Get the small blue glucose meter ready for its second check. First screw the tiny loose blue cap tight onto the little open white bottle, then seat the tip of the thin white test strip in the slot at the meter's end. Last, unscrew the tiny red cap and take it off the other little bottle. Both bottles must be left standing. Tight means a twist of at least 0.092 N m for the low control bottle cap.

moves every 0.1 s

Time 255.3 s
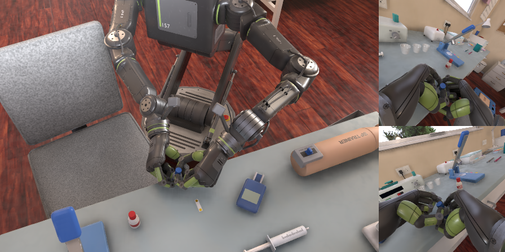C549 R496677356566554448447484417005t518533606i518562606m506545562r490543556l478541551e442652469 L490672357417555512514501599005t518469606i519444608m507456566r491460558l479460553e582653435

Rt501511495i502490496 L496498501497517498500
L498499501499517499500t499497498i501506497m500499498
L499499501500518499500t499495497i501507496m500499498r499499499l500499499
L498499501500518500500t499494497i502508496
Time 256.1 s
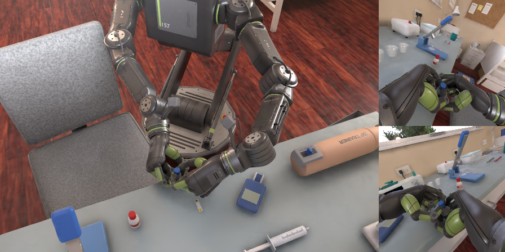C549 R496678356566554448447485417004t520534607i518562607m506545561r490543556l478541551e442652470 L489672358427556540550502587004t519468607i518443608m507455563r490457556l478458551e565656429

Rt498510494 Li502511494
Rt498512492i501489495m500500502 Lt498496497i501508496
Rt499518488i503484491 Lt499499499i500503499
Rt500519488i504483491 L499499502t500501500i500499500
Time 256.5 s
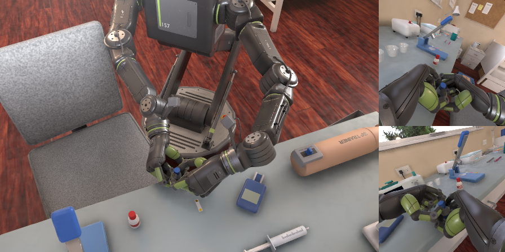C549 R496678356566554448447484417004t520535606i518561607m506546561r490543556l478541551e442652470 L489672358427556540550502587004t519468607i518443608m507455563r490457556l478458551e565656429

Rt500520487i504482490 Lt500504501i500497500
Lt500505501i500495500
Lt499507499i499491499m500501505r500500503l500502504
Rt500521487 Lt498505499i499493499m500501506r500501504l500501503
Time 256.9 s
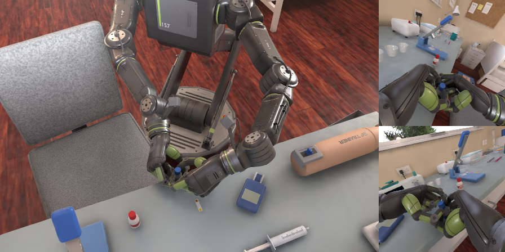C549 R496678356566554448447484417003t520535606i518560607m506546561r490543556l478541551e442652470 L489672358427556540550502587014t519475607i518435608m507456565r490458557l478459553e565656429

Lt498499499i499496500m500500506r500502507l501502506
L500498501501499500500m500500506r500501504l501501504
L500497502503493503500i500501500m500500506r500499504l500500503
L500497503505486505500r500500502l500500502
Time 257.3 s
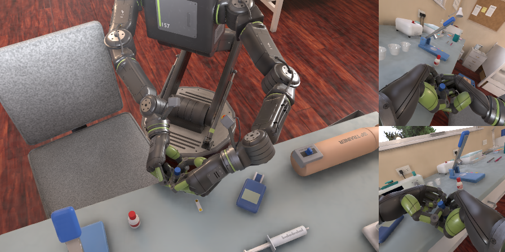C549 R496678356566554448447484417003t520535607i518560607m506546561r490543556l478541551e442652470 L489671358423553536543501590013t517473607i517434608m507456573r490458563l478460557e567656430

L500498503505479502500r500500502
L500497502503474499500e535486513
L500497503501476498500r500500501l501500501
L500498503501479498500r500501501
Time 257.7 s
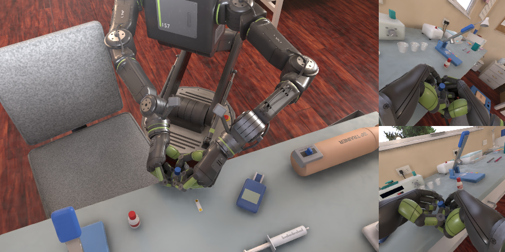C549 R496677356566554448447484417003t520535607i518560607m506546561r490543556l478541551e442652469 L489671358416553510510497599012t517472607i517434608m507456574r490459565l479461559e581652435

L499498502501481498500
L499498502502481498500r500501501
L499498503502480498500
Rt500521486 L499498502501481499500e497497498
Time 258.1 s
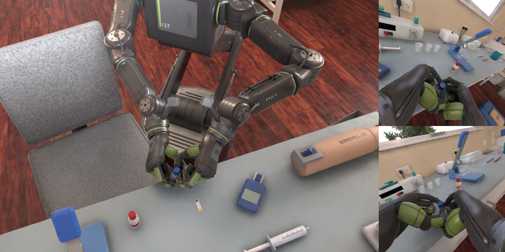C549 R495678356566554448447484417003t519535607i518561607m506546561r490543556l478541551e442652469 L489672358418556487481495598012t516472606i517434608m507456574r490460566l479461559e584647436

L498498501501486499500t502500500
L498498501501491499500
hold
Lt502502500
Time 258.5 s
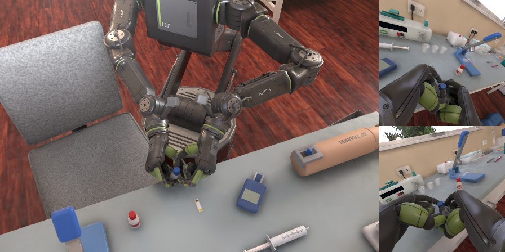C549 R495678356566554448447484417003t519535607i518561607m506546561r490543556l478541551e441652470 L490671357420556479471494596010t516471606i517434608m507456574r490460566l479461559e583647436

hold
Lt503503501
L497499501499501502500
L498499501497504507500t503503501
L499499502496506509500t501497501i500505500
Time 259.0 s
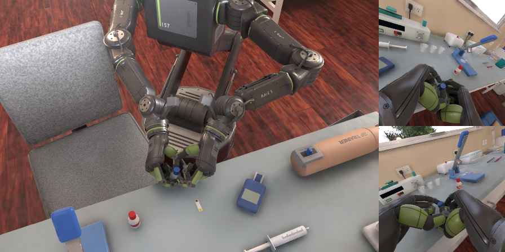C549 R495677356566554448447484417003t519535607i518561607m506546561r490543556l478541551e441652470 L489671357416550481476495597011t518471606i517434608m507456574r490460566l479461559e584648436

L499499502i501505500
Lt499497500i500505500
Lt499503500i500505500
Li501505500
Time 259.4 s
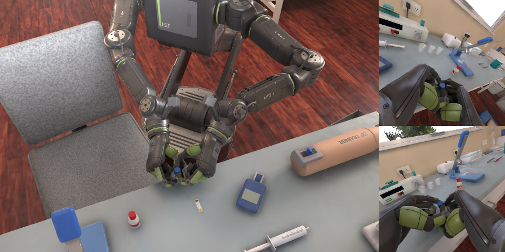C549 R496678356566554448447484417003t519535607i518561607m506546561r490543556l478541551e442652470 L489671357414548482478496597005t517469606i518440608m507456574r490460566l479461559e585649437

Lt500501499i500502499
Lt501491496i501507495m500500498r500500498l500500499
Lt502484492i503513491m500500497r500500497l500500497
Rt500521485 Lt503482491i504516490
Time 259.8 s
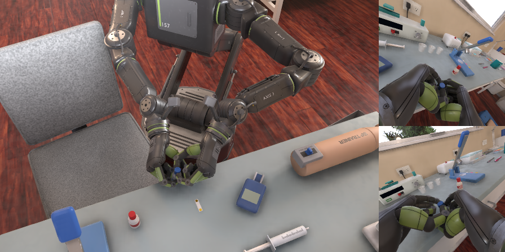C549 R496678356566554448447484417003t519535607i518561607m506546561r490543556l478541551e442652470 L489671357414548482477496597004t518467605i518441607m507456572r490460564l479461558e585649437

Lm500500497r500500497
L499499501499503501500t502481490i504519489m500500497r500500497l501499498
L499499501499509501500m500500497l501499498
L499500501499514500500m500500497r500500497l501499498
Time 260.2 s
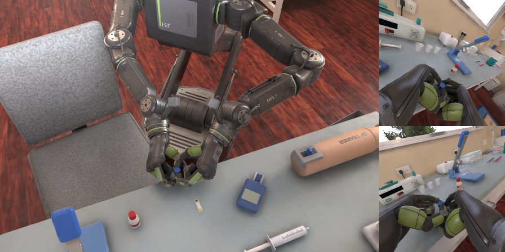C549 R496678356566554448447484417003t519535607i518561607m506546561r490543556l478541551e442652470 L489671358412547489486496599003t519467606i518441608m507456568r490460561l479460555e585648437

L499499501499515500500m500500497l500500498
L499499500499513500500i504518488m500500497r500499497l500500498e496505498
L499499500498513500500t501483490i503517489m500500497l500500498
L500499500498516500500t500487493i502513492m500500497r500499498l500499498e490525497
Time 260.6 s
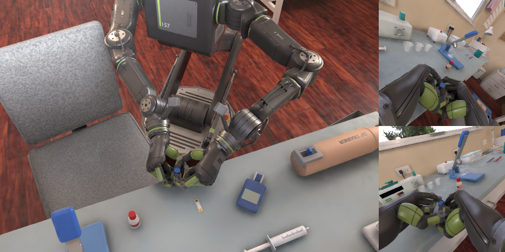C549 R496678356566554448447485417003t520535607i518560607m506546560r490543556l478541551e442652470 L489671358412547505504498600003t519467606i519442608m507456565r490459558l479460553e584649436

L500499501498518501500i502512493r500499498l500499498
L500499501498520501500t500485492i500513492m500499498
L500497500498520501500t500483490i497513491r500499499l500499499
L499500500498520501500t501481489i503516490r499498499
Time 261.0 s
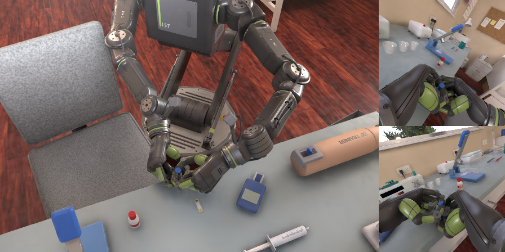C549 R496678356566554448447484417002t520535607i518559608m506546560r490543556l478541551e442652470 L489671358416546528532501595003t519467606i518442608m507455562r490458556l478458551e575657433

L499500501498518501500i504517489
L499500502498511500500t501481488
hold
L500500502500501499500
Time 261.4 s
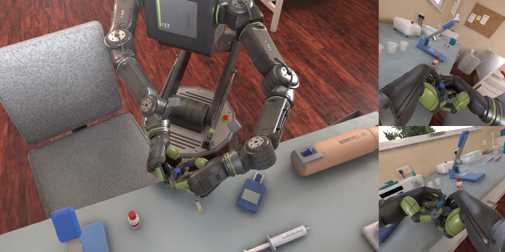C549 R496678356566554447446484417002t520535607i518559608m506546560r490543556l478541551e442652469 L489671358421546541547504588003t519466606i518442607m507455562r490457555l478458551e567658430

hold
L500500502
Rt499516489i503487492m500499502 Lt500483489i503516490
Rt499506497i501495498m500500501 Lt500485491i503514492
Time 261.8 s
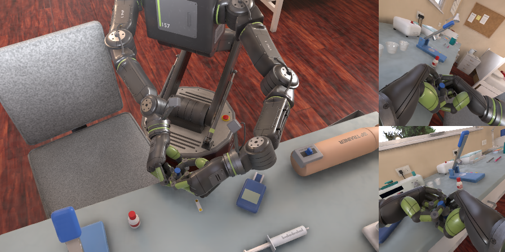C549 R496678356566554447446484417002t520535607i519559608m506546560r490543556l478541551e442652470 L489671358421546541548503588003t519466606i519442607m507455562r490457555l478458551e567658430

Rt500499500i499501500 Lt500487492i503512493
Rt500497500i498503500 Lt499490494i501510495
Rt500495499i499505499 Lt499492495i499508496
Rt498488498i498513498m500500504r500498504l500500503 Lt499492496
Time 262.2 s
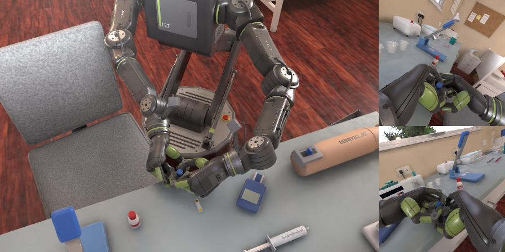C549 R496677356566554448447484417009t520531607i518564609m506546561r490543556l478541551e442652470 L489671359421546541548503588000t518465604i519444607m507455562r490457555l478458551e567658430

Rt497486499i498513498m500499507r500499503l500499503 Lt501492497i500508496
Rt497491501m500497509r500498507l501498506
Rt499498500i500502500m500498509l500499504
Rt499501499i500498500m500500507r500500504l500500503
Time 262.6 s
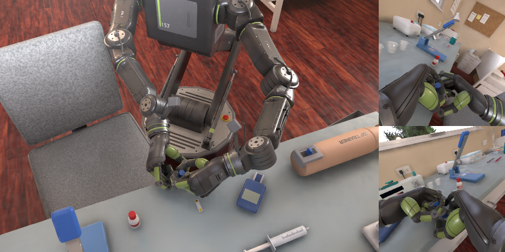C549 R496677356566554448447484417024t517520607i516575607m506543571r490541563l478540557e442652470 L489671359421546541548503588000t519462604i519447606m507455562r490457555l478458551e566658430

Ri500497501m500500504r500500502l500500502 Lt500496499i501503500
Rm500500503r500500502
Rt500501500 Li501504499
Rr500500502l500500501 Lt499495498i500504498
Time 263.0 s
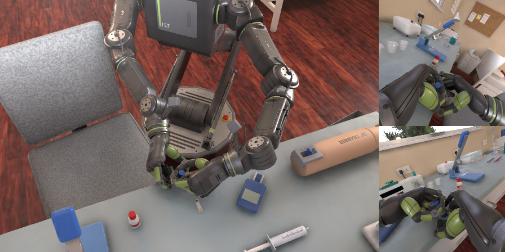C549 R496678356566554448447484417022t517521606i516573608m506543575r490541565l478540558e442652469 L489671359421546541548503588000t519461605i520449606m507455562r490457555l478458551e567658430

Li500504498
Li500504498
Lt500495498
Li501504498
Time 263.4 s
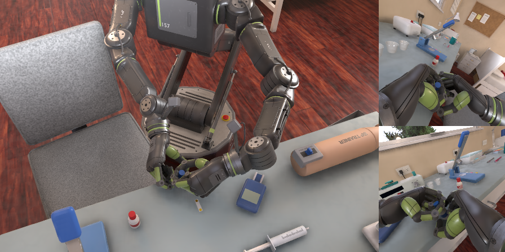C549 R496678356566554448447484417021t517521606i516573608m506544575r490541566l478540559e442652470 L489671359421546541548503588000t519461605i519450606m507455562r490457555l478458551e567657430

Lt500494498
Li501504498
Rm500500499
hold
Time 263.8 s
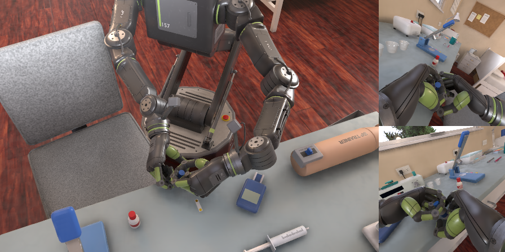C549 R496678356566554448447484417021t517522606i516573608m506544575r490541566l478540559e442652470 L489671359421546541548503588000t519460606i520450607m507455562r490457555l478458551e567657430

hold
R497498504
R494498507 Lt500494497i501505497
R492498507 L497499502
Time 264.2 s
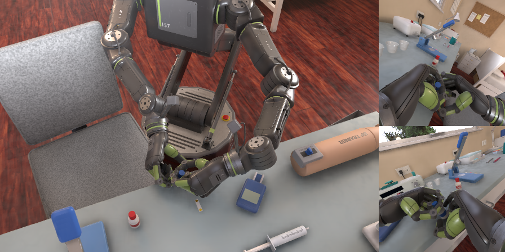C549 R494677357566554448447484417021t517522606i516573608m506544574r490541566l478540559e439652470 L489671359421546541548503588000t519460606i521450607m507455562r490457555l478458551e567657430

R494498506 L495499503i500505497
R496498505 L495499503t500494497
R497498504 L495499503
L495499502i500506497
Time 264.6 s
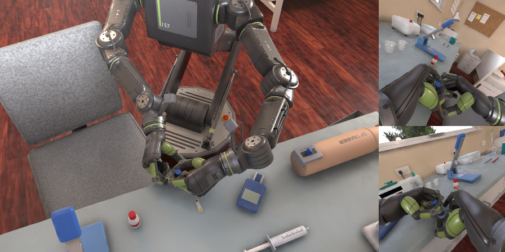C549 R493677358566554448447484417021t517522606i516573608m506544574r490541566l478540559e435653470 L487671359422546541548503588000t518460606i520450607m507455562r490457555l478458551e566658430

L496499502
L498499502t501493496
L498499502t501492496
Li501507496
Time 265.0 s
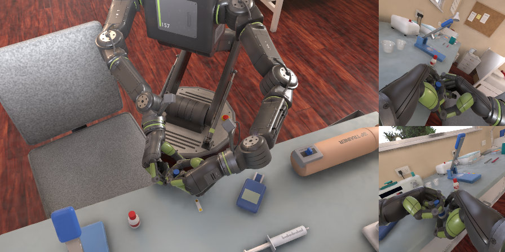C549 R493677358566554448447484417021t517522606i516573608m506544574r490541566l478540559e435653470 L486671359422546541548503588000t518460606i520450607m507455562r490457555l478458551e566658430

hold
Lt501491495
Li501507495
Lm500500501
L501499501t500496497i500502497m500501503r500501502l500501501
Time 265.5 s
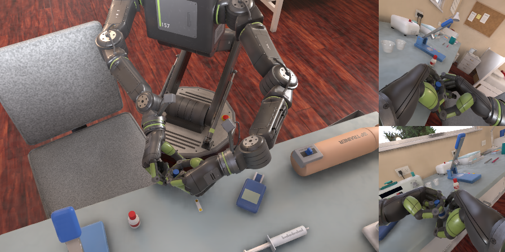C549 R493677358566554448447484417021t517522606i516573608m506544574r490541566l478540559e435653470 L486671359421546541548503588000t517460606i520450607m507455562r490457555l478458551e566658429

Lt500506501i499491500m500501504r500501504l501502505
L501499501t500513500i498484500m500503509r500502508l501502506
Lt500514501i498483501m499501511r500501505l501502507
Li499487499m499500510
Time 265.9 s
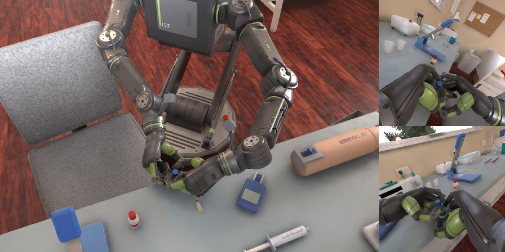C549 R493677358566554448447484417021t517522606i516573608m506544574r490541566l478540559e435653470 L486672359422546541548503588009t517470606i518436608m507458570r490459562l478460557e566658430

R498498502 Lt500504500i500495500r500500502
R492493507 Li500500499
R486486513500501501500 L500498501i500502500r500500502l500500501
R481477516502501502500 L502498498499499499500r500500502
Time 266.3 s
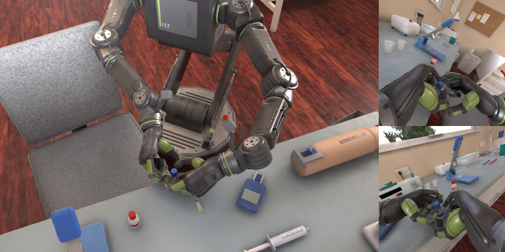C549 R490675361565554447446484417021t517522606i516573608m506544574r490541566l478540559e429652471 L487672359421546541548503588015t518474607i517431607m506456575r490459564l478461559e566658430

R480470517505501505500 L504498495499498497500
R481466516506501507500 L504498496499496497500
R482465516507501507500 L501497500500492498500t500499500r500501501l501500500
R482464516507501507500 L500498502500486498500
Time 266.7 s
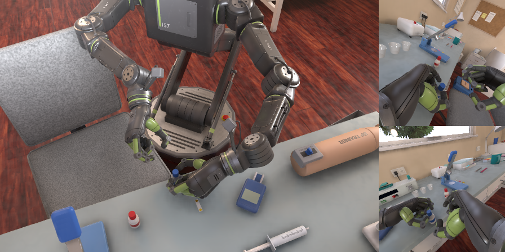C549 R481662367559564451446486417021t517522606i516573608m506544574r490541566l478540559e419639473 L488672357421549536542502591015t517474607i517432607m506457575r490459566l478461560e568657430

R483465515507501508500 L500498502499481498500e531492511
R486471512506501507500 L500498502499481498500
R489479510504501505500 L500498502499483498500
R490482508504501504500 L499498501500484498500e513478504
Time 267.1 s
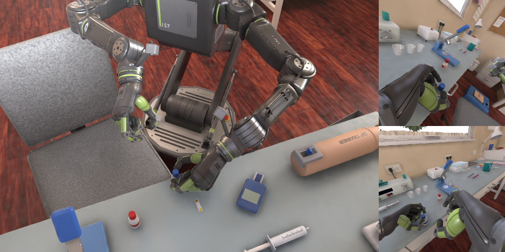C549 R474650373551574456446488417021t517522606i516573608m506544574r490541566l478540559e416629475 L488672357416552512516502599014t518474607i517432607m506457575r490460566l479461560e580652434

R490482507504501503500 L499498502500484499500
R490483508503501503500 L500498503500484499500
R489486508502501503500 L500499503500485498500
R489488507502500502500 L499498501500486498500
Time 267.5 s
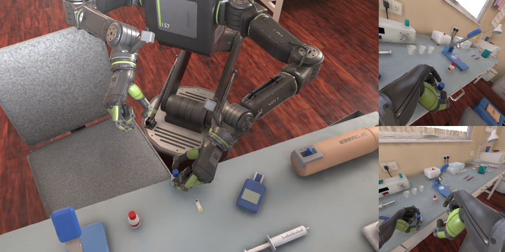C549 R470644375547578459445489417021t517522606i516573608m506544574r490541566l478540559e414623477 L488672357416555493493502600014t518474607i517432607m506457575r490460566l479461560e583644435

R488488507502500502500 L499498500501485499500
R484487508502501502500 L499499501501482499500
R476487511501501502500 L500499502501478498500
R469488514 L500497502500477498500
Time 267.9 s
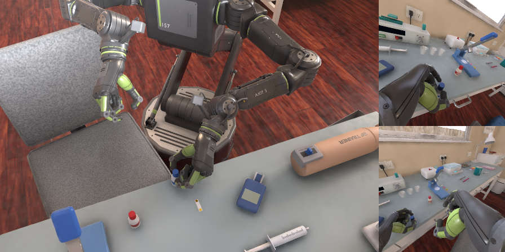C549 R464639378544581461445490417021t517522606i516573608m506544574r490541566l478540559e410620479 L488672356421557476471501596014t518474607i517432607m506457575r490460566l479461560e581647434

R469490513500500501500 L499497501500480498500
R474493510 L499498501501487499500
R481496508 L500499501500494499500
R487497506
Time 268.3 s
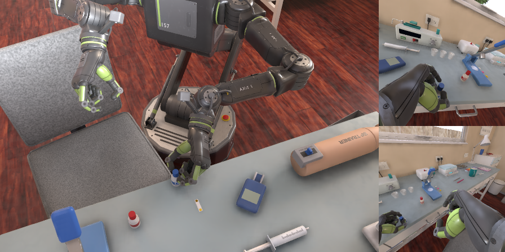C549 R451636383543581461445489417021t517522606i516573608m506544574r490541566l478540559e401620484 L488672355431558457448502585014t518474607i517432607m506457575r490460566l479461560e576649432

R493498503 L500499501500500500500
hold
hold
hold
L499498502i500501500m500500499
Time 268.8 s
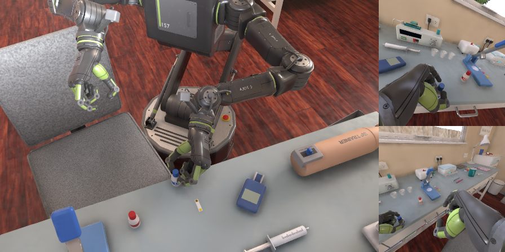C549 R449636383543581461445489417021t517522606i516573608m506544574r490541566l478540559e400620485 L489672355431559457448502585014t518474607i517432607m506457575r490460566l479461560e576649432

L499498503t500497499i500503499m500500498r500500498l500500499
Lt500496500i500505500m500500499r500499500l501500500
Lt500496500l501500500
Li500504501m500500501r500500501l500500501
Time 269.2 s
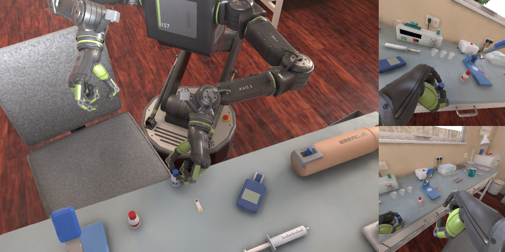C549 R449636383543581461445489417021t517522606i516573608m506544574r490541566l478540559e400620485 L488672356431559457448502585010t518471606i518435607m506457573r490460566l479461559e576649432

Lt500498500i501505500
Lt500498500i501505500
Lt500498500i501505500
Lt500501500i500501500
